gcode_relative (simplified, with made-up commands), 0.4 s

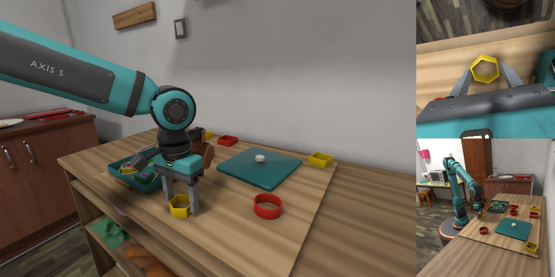R 533 -202 40, 0 0 -100, -18 98 0, 67. Base. Camera 304 -543 340, 65 68 -34, 71 -70 -5

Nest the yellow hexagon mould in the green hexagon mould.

G91 G1 X-0.4 Y0.3 Z-0.1 A0.0 B0.0 C0.0 S50.8
